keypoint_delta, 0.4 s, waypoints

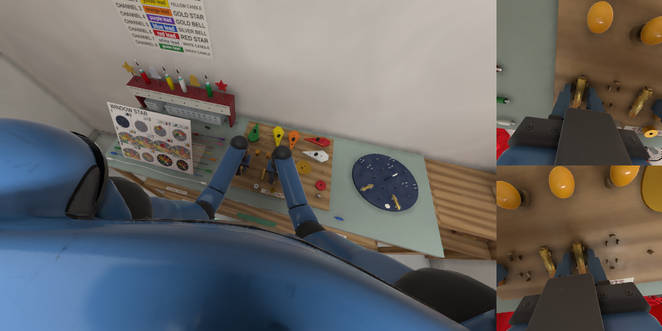R 136 828 357, 0 100 0, 97 0 -26, 32. L -37 828 405, -1 100 0, 96 1 -27, 32. Base. Camera 851, 0 89 45, 100 0 0

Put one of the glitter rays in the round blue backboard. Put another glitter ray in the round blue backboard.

R500501500531499492469499508 L499501500472499509533499492 B500500500
